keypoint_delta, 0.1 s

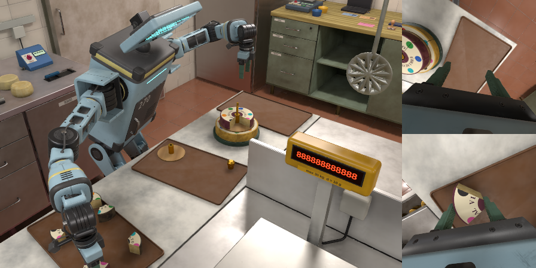R -330 958 754, 0 100 0, -59 0 80, 64. L 210 791 1793, 0 100 0, 42 0 91, 81. Base. Camera 1003, 0 54 84, 100 1 0

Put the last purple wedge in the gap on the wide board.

R503476502498500504504500497 L500500500
